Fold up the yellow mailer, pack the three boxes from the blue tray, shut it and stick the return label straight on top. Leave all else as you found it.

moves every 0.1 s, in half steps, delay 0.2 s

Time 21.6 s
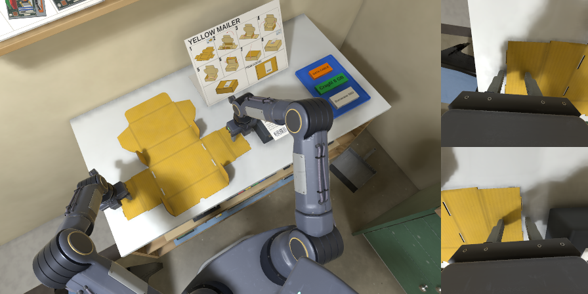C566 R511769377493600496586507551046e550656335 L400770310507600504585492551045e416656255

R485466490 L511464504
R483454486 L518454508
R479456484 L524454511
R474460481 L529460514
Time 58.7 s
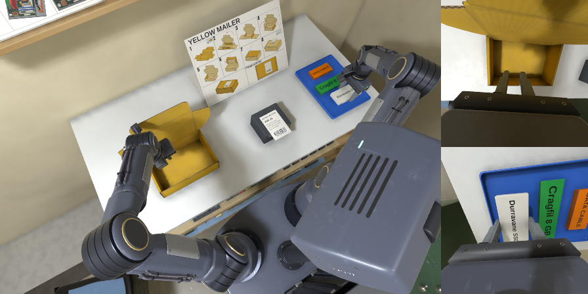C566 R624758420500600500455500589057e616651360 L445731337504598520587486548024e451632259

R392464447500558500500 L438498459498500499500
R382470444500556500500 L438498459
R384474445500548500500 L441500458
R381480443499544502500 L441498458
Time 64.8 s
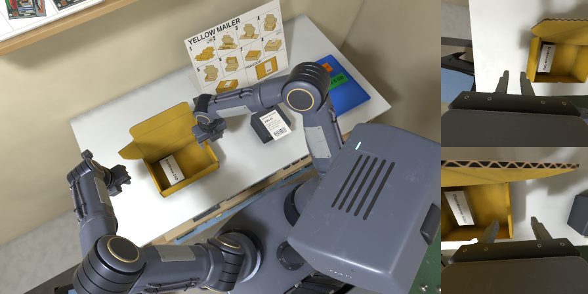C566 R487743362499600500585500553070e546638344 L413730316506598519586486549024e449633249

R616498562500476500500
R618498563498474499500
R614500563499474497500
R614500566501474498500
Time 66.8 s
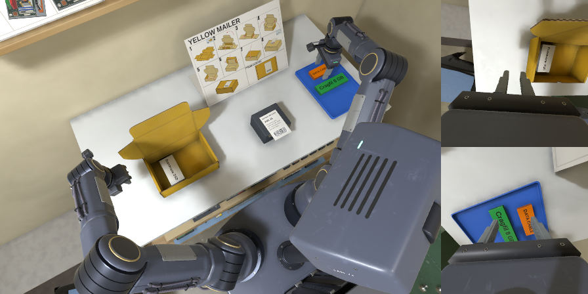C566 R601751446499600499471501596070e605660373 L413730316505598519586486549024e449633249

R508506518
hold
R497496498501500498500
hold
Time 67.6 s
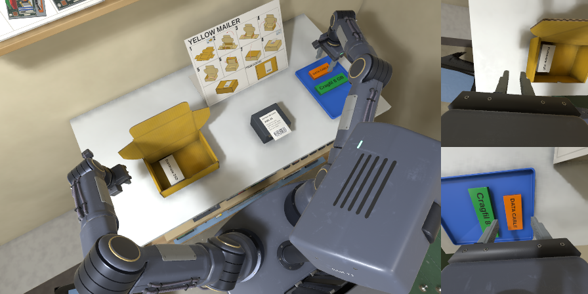C566 R605755456500600500452500588070e604674381 L413730316505598519586486549024e449633249

R499554497
R499532497
hold
hold
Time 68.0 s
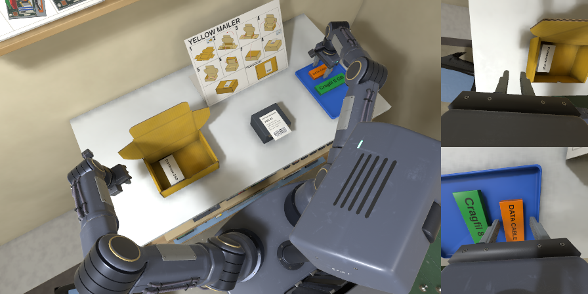C566 R604768456500600499452500588065e604680383 L413730316505598519586486549024e449633249

hold
R501498498500498500460
R501498498500498500460
R499498497500500500460
hold
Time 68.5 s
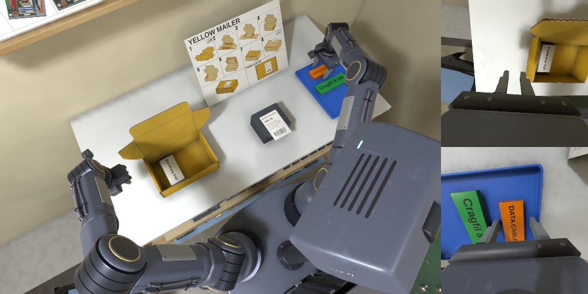C566 R604768456500600500452500588065e604681383 L413730316505598519586486549024e449633249

R501498498502500501460
R501498498502500501460
R501494498500500500490
R499464497500500500490
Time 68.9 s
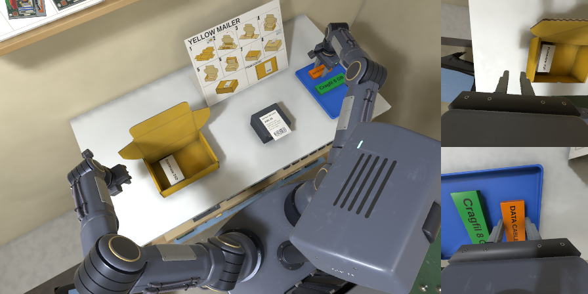C566 R604768456500600500452500588043e604681383 L413730316505598519586486549024e449633249

R497432494501502498490
R485422464501520498500
R473432430500542500500
R454450406499554502500
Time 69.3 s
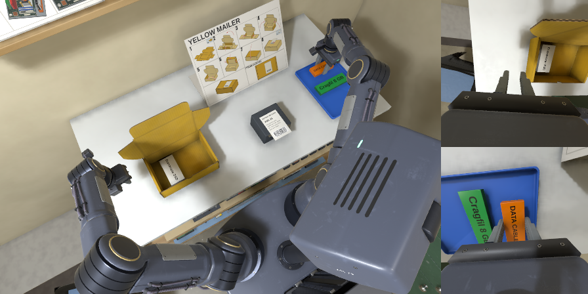C566 R604761456500600500452500588042e604676381 L413730316505598519586486549024e449633249

R436462398499558502500
R422472397498556499500
R415478402498552499500
R409482408497546501500e474450456
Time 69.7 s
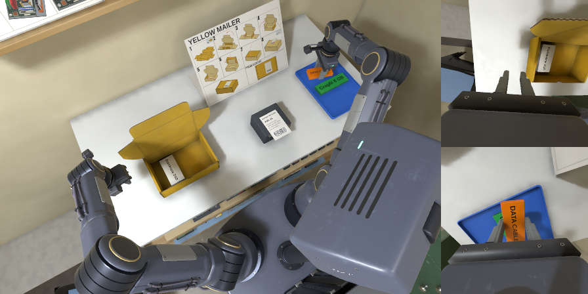C566 R594750438500600501488499599042e603653369 L413730316505598519586486549024e449633249

R404484410499544502500
R403486416499542502500
R399488419499540502500
R396490424498538499500
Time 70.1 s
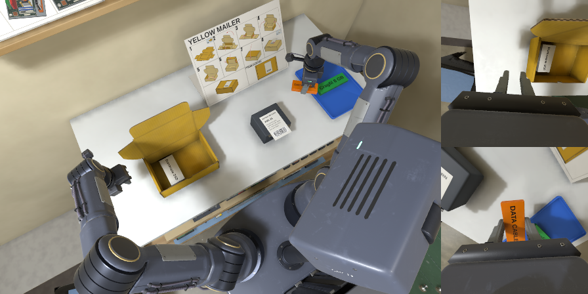C566 R575746417500600501524499597042e597640358 L413730316505598519586486549024e449633249

R393492425498536499500
R390494425499534502500
R395496430499532502500
R393498429500532500500
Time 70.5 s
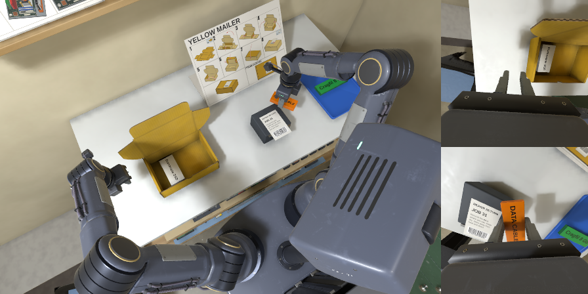C566 R551744400501600500551499586042e588635352 L413730316505598519586486549024e449633249

R390498430500532500500
R390498434499530502500
R389498436499528502500
R389498436499526502500
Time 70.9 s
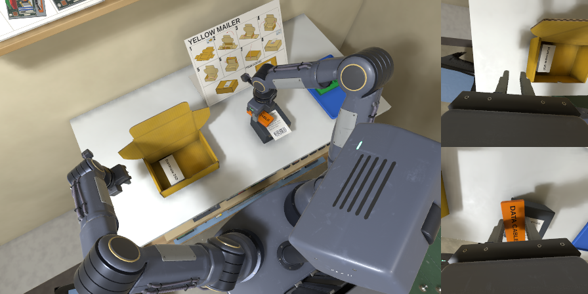C566 R527743385501600500570499571042e576633350 L413730316505598519586486549024e449633249

R389500436502524501500
R386500437502522501500
R385500439499516502500
R389502441499508502500
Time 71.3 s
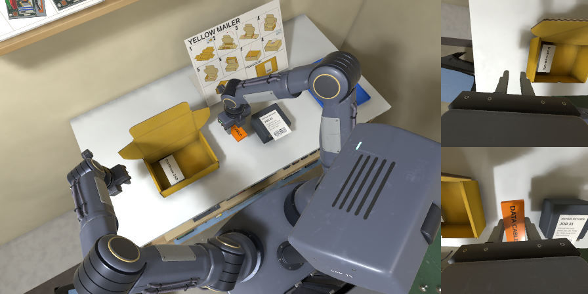C566 R503743371501600500583499556042e559635348 L413730316505598519586486549024e449633249

R388502442
R388502442
R393506445
R433538465
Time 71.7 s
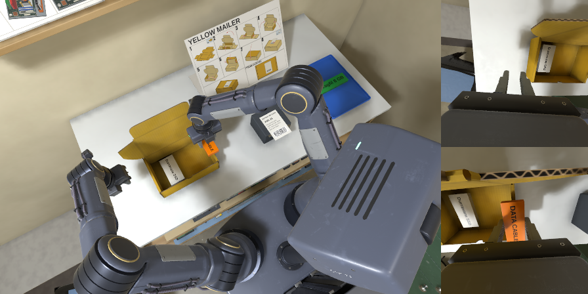C566 R477744358501600500587499549042e540641343 L413730316505598519586486549024e449633249

R477574487
R502592501
R506588501
R504570500e475538516
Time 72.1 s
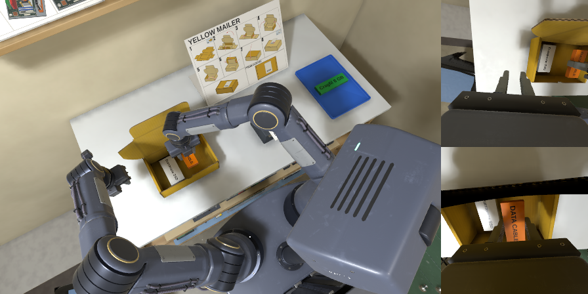C566 R461753350501600500587499549042e525650339 L412730316505598519586486549024e449633249

R504544500
R504520500
hold
R503502499
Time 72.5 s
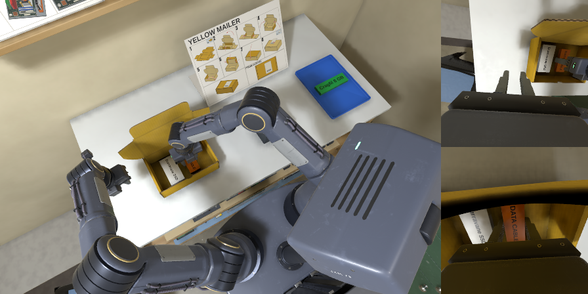C566 R461768350500600500587500549042e520658342 L413730316505598519586486549024e449633249

L503498499
R503502499500500500513
hold
hold
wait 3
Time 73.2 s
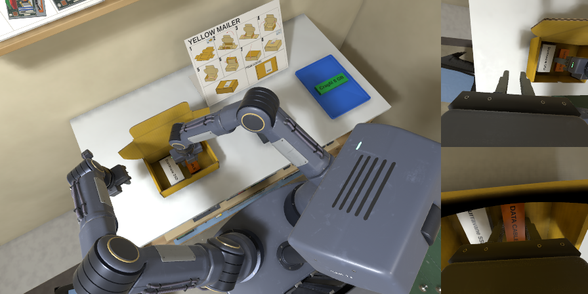C566 R461769350500600500587500549048e520658342 L413730316505598519586486549024e449633249

R503492499
R503460499
R503420499
R503394499
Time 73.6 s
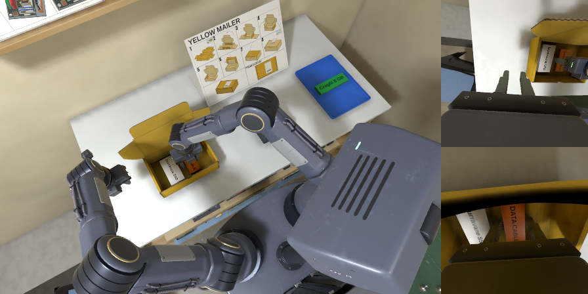C566 R461769350500600500587500549055e520658342 L413730316505598519586486549024e449633249

R509386500
R546422521
R589470545
R613494560
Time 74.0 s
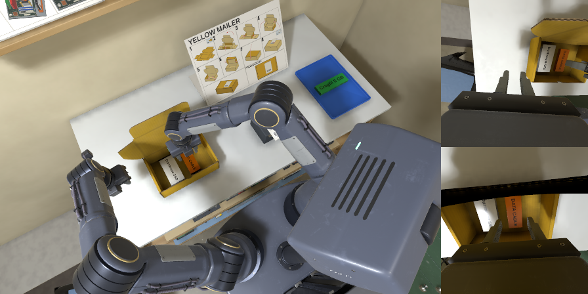C566 R462748350500600500587500549055e528648340 L413730316505598519586486549024e449633249

R616496560
R617496558500496500500
R615496557500490500500
R612496558501484498500
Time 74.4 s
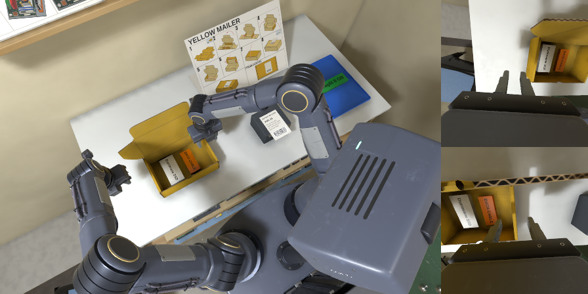C566 R483744362500600500587500549055e545639345 L413730316505598519586486549024e449633249

R616498560501478498500
R612498558500476500500
R612498558500476500500
R614498559500474500500
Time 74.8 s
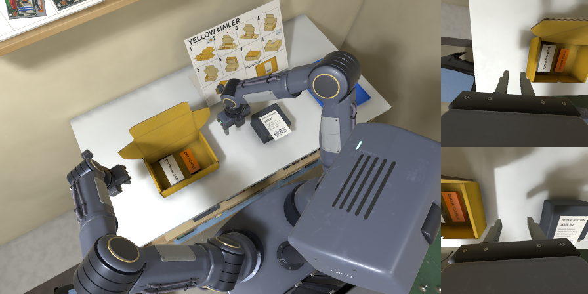C566 R508743375500600500581500559055e563634349 L413730316506598519586486549024e449633249

R613500560501472498500
R609502559501470498500
R611502559501470498500
R608500560500468500500
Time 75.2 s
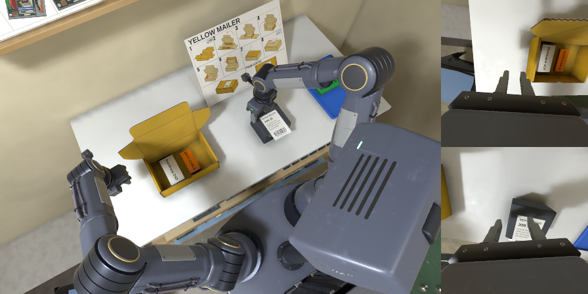C566 R533743388500600500567500574055e579633351 L413730316505598519586486549024e449633249

R610502561500466500500
R612504562501464498500
R612506562501464498500
R606508561500462500500
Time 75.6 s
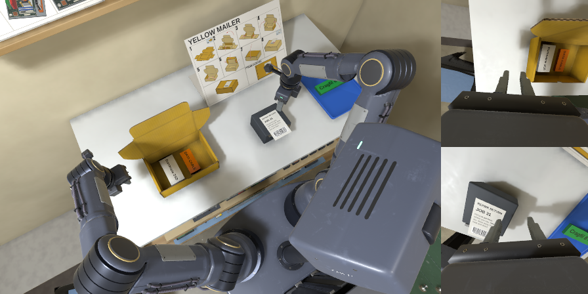C566 R557744402499600500547500588055e591635352 L413730316505598519586486549024e449633249

R608510565500458500500
R606512564501456498500
R605516566503452499500
R603520566502446501500
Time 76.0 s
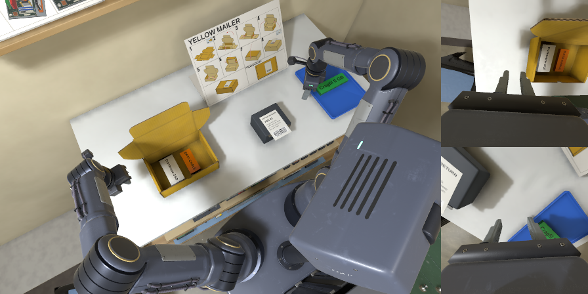C566 R581746416500600499520501598055e599640356 L413730316505598519586486549024e449633249

R602524568500442500500
R591528567501438498500
R576530561503438499500
R544520536503460499500
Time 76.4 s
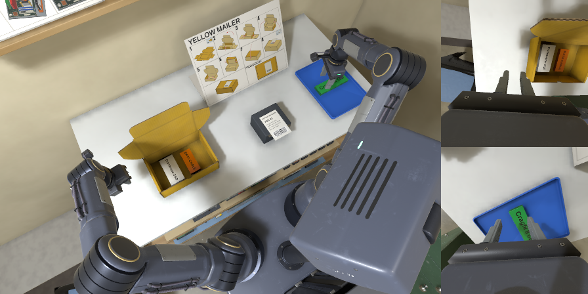C566 R604750431500600499481501598055e608651364 L413730316505598519586486549024e449633249

hold
hold
R497498496500500500500
hold
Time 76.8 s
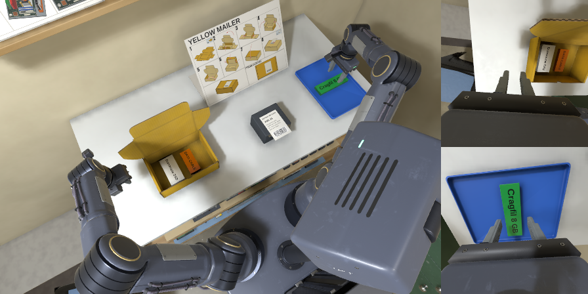C566 R614755440500600500452500588055e612660370 L413730316505598519586486549024e449633249

hold
R499526497500498500514
R498554495
R500562496
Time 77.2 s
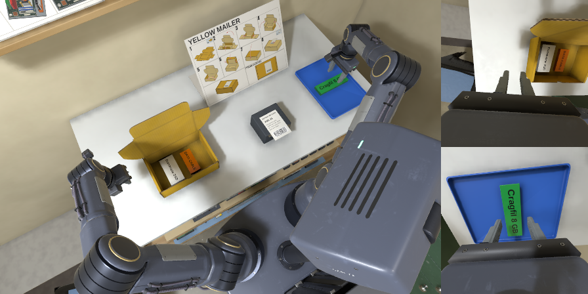C566 R614755440500600500452500588055e612660370 L413730316505598519586486549024e449633249

R502552497
R501528498
R499508497
hold
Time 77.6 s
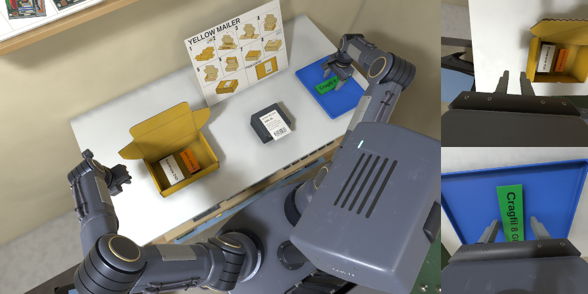C566 R614767439500600499452500587069e613666373 L413730316505598519586486549024e449633249

hold
R501498498
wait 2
R501498498500500500460
R501498498500500500460
R499498497500500500460
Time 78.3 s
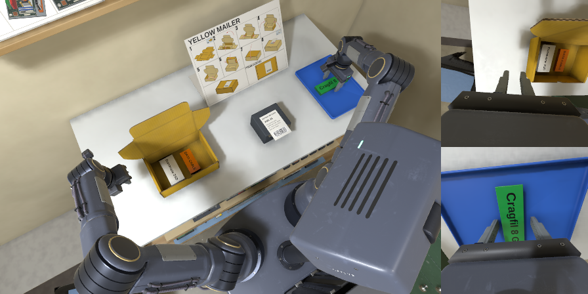C566 R614768439500600500452500587069e613667374 L413730316505598519586486549024e449633249

R499498497500500500460
R499498497502500501460
R501498498502500501490
R501478498500500500490
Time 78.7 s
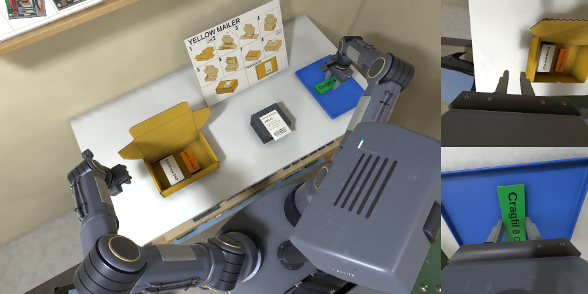C566 R614768439500600500452500587045e613667374 L413730316505598519586486549024e449633249

R500440500500500500490
R481418485
R449422456
R421442436
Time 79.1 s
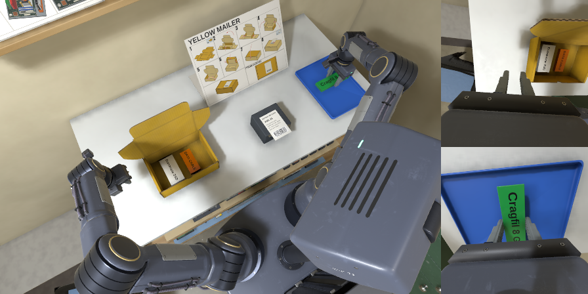C566 R614760439500600500452500588044e613663372 L413730316505598519586486549024e449633249

R404456426
R397470427
R392476426
R389482427
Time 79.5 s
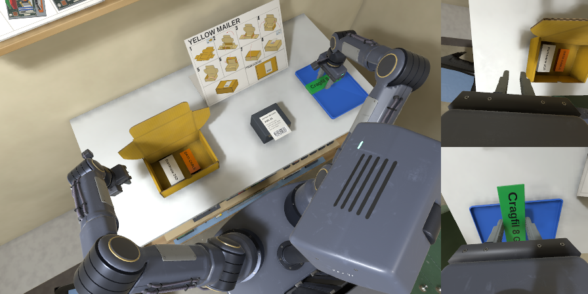C566 R596749425500600501452499587044e608648362 L413730316505598519586486549024e449633249

R389486429
R388488431e472482484
R388490431e471488491
R389492432
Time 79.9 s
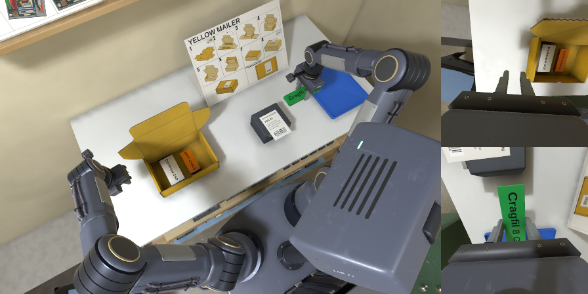C566 R571745410500600500452500588044e601639355 L413730316505598519586486549024e449633250

R389492432
R388494431500498500500
R387496432
R386496434
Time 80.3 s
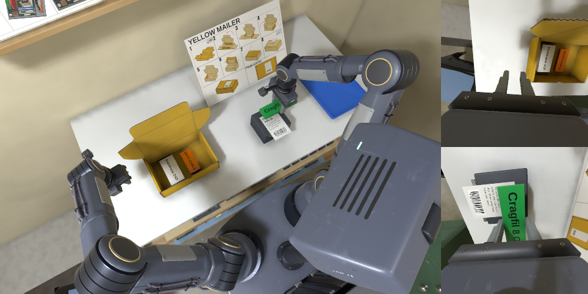C566 R546744395500600500451500587044e593636353 L413730316505598519586486549024e449633249

R386496434
R386498434
R387500435
R387500435
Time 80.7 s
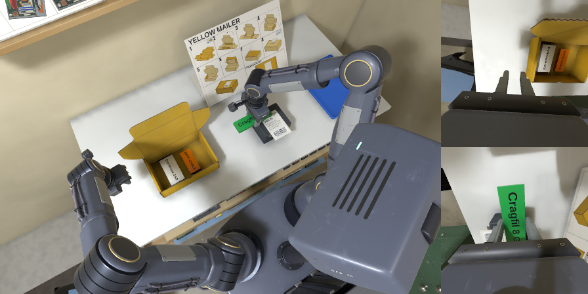C566 R521743380500600500451500587044e580637355 L413730316505598519586486549024e449633249

R387500435
R389500436
R389500436
R388500438
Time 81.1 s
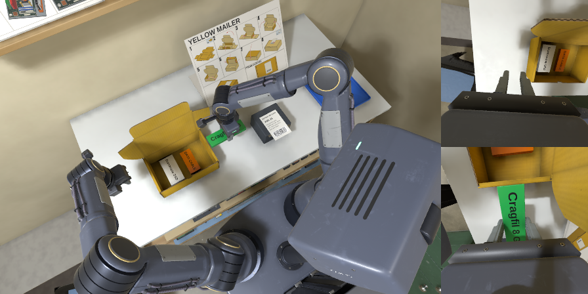C566 R495743366501600500451500587044e562640356 L413730316505598519586486549024e449633249

R385502436
R386502437
R386502437
R416518453
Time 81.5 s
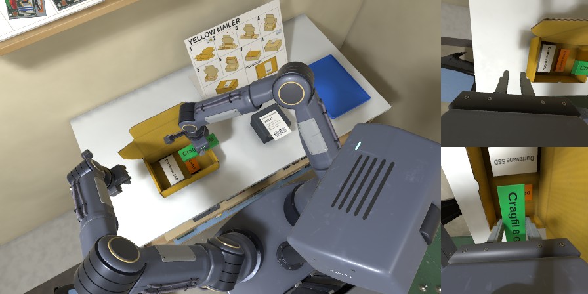C566 R469744352501600500451500587044e541646352 L413730316505598519586486549024e449633249

R463546477
R495564497
R505572503
R504562500
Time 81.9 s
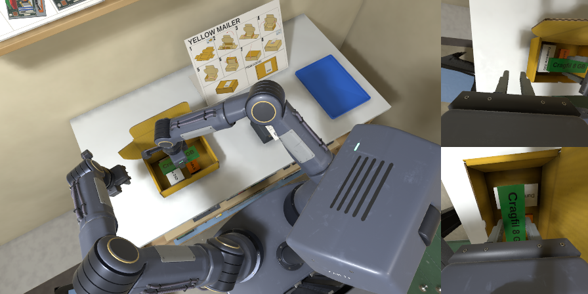C566 R454751344501600500451500587044e525656346 L412730316505598519586486549024e449633249

R504546500
R504526500
hold
R503500499
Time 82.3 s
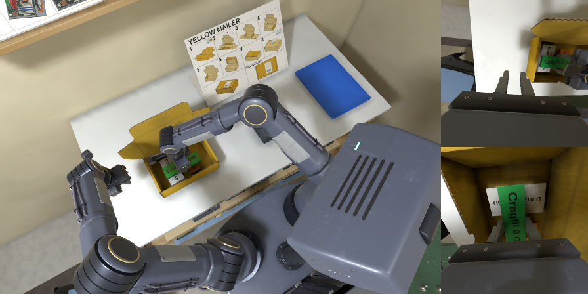C566 R455763344500600500451500587044e521662347 L413730316505598519586486549024e449633249

hold
hold
R503498499500500500513
hold
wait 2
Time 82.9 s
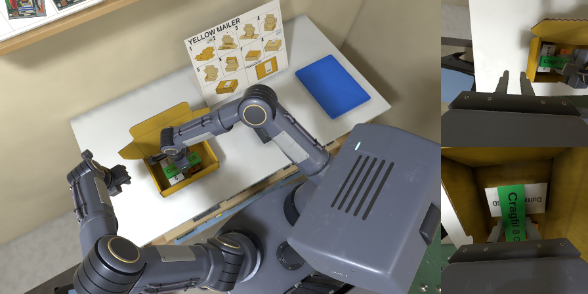C566 R455764344500600500451500587044e521662348 L413730316505598519586486549024e449633249

hold
hold
R503482499
R503452499
R501422498
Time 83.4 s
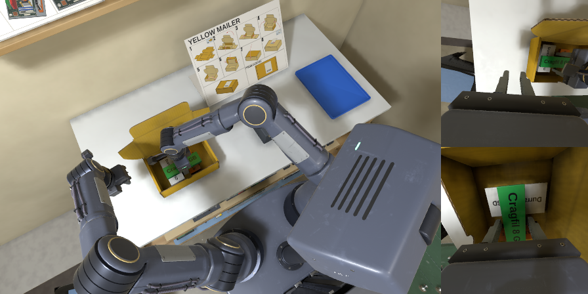C566 R455764344500600500451500587057e521662348 L413730316505598519586486549024e449633249

R503406499
R516402500502512501500
R538410501503532502500e552442492
R554418502504546505500
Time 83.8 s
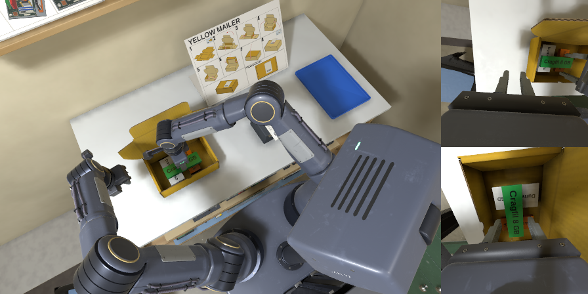C566 R455749344500600500451500587057e525655346 L413730316505598519586486549024e449633249

R560418504504552505500
R547438501503540502500
R522470501
hold
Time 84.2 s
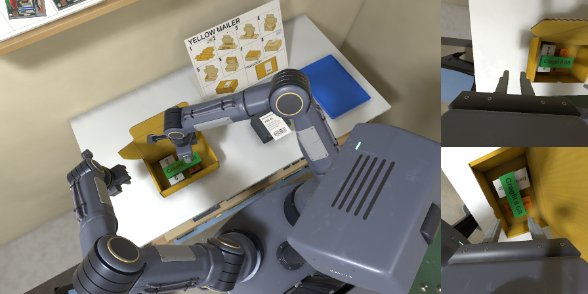C566 R465730345497600504480496598057e539641343 L413730316505598519586486549024e449633249

hold
R503500499500500500500
B498503500
B493512499
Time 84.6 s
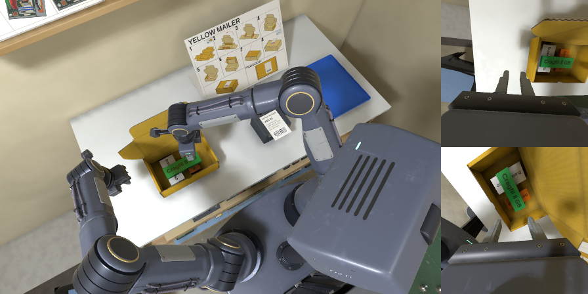C566 R467726345498600505488495599057e542639342 L412730316505598519586486549024e449633249

B486524497
R498498492 B480535496
B474544496
B472548496
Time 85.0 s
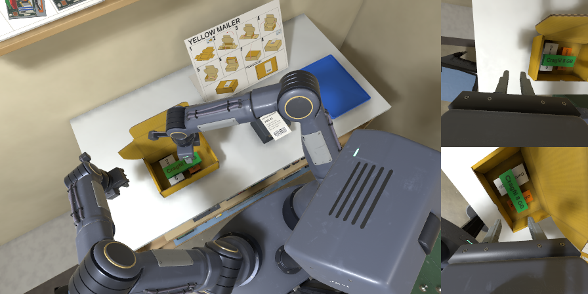C566 R465726341497600504488495599057e539639336 L411730312505598518587486548024e446633244

B471550495
B472548495
B476542496
B480534497
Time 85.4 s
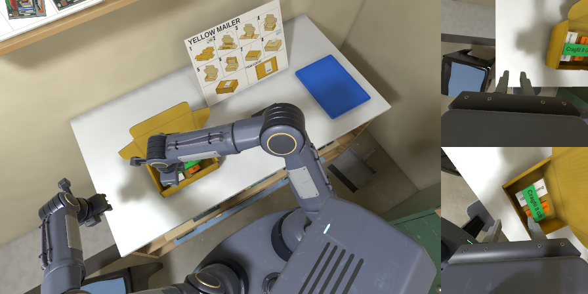C566 R454726319498600505490495599057e528639315 L399730292506598519587486547024e434633225

B486523498
B493512499
hold
hold
